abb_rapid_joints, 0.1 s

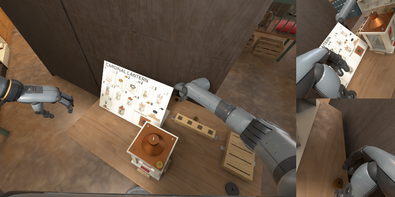R joints 40 31 -51 59 60 -35 -10, 676 -180 894, 0 0 -100, 83 56 0, 47, tips 17 15 124, 26 79 124, 6 78 125, -13 41 67. L joints 94 124 -122 120 -47 46 104, 385 329 1168, -1 1 -100, -50 87 1, 45, tips 17 -16 123, 26 -77 125, 6 -77 125, -13 -40 66. Torso joints 853. Base. Head 1 53. Camera 124 1 1600, 60 1 -80, 2 -100 0
T_ROB_R: MoveAbsJ [39.7,31.3,-51.0,59.3,60.1,-35.3,-9.6], vmax, fine, tool0;
T_ROB_R: g_MoveTo 46.7;
T_ROB_R: Set_thumb [16.8,15.3,123.7];
T_ROB_R: Set_index [26.4,78.6,124.3];
T_ROB_R: Set_middle [5.6,78.4,124.5];
T_ROB_R: Set_ring [-13.1,40.6,66.8];
T_ROB_L: MoveAbsJ [93.8,123.9,-121.6,120.0,-46.8,45.6,104.2], vmax, fine, tool0;
T_ROB_L: g_MoveTo 44.6;
T_ROB_L: Set_thumb [16.9,-16.2,123.4];
T_ROB_L: Set_index [26.3,-77.2,124.8];
T_ROB_L: Set_middle [5.6,-77.3,124.8];
T_ROB_L: Set_ring [-13.1,-40.3,66.4];
Set_torso [852.8];
Set_base [0.0,0.0,0.0];
Set_head [0.9,52.8];

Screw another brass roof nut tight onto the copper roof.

T_ROB_R: MoveAbsJ [40.2,29.8,-51.3,56.2,61.2,-34.1,-11.6], vmax, fine, tool0;
T_ROB_R: g_MoveTo 40.4;
T_ROB_R: Set_thumb [16.8,20.3,123.7];
T_ROB_R: Set_index [26.5,75.1,124.3];
T_ROB_R: Set_middle [5.6,74.4,124.5];
T_ROB_R: Set_ring [-13.2,40.5,66.5];
T_ROB_L: MoveAbsJ [93.8,123.8,-121.7,119.9,-46.7,45.6,104.1], vmax, fine, tool0;
T_ROB_L: Set_thumb [16.8,-16.3,123.4];
T_ROB_L: Set_index [26.8,-77.0,124.8];
T_ROB_L: Set_middle [5.6,-77.1,124.8];
T_ROB_L: Set_ring [-13.3,-40.2,66.2];
